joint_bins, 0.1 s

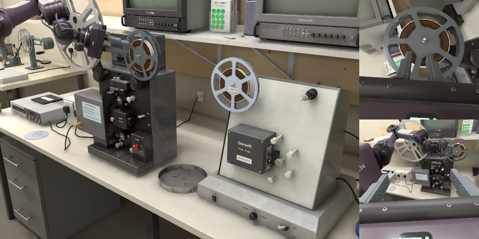R joints 70 49 -39 102 -58 61 -110, 418 -50 1385, -37 92 -8, 93 37 -3, 110. L joints 55 115 -52 136 -57 -57 -134, 423 551 1250, 64 72 -27, -39 0 -92, 24. Torso joints 821. Camera 1444 -299 1458, -63 70 -34, 75 66 -2

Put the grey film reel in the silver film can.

128 128 128 128 128 128 128 255 127 125 139 126 111 140 128 57 128
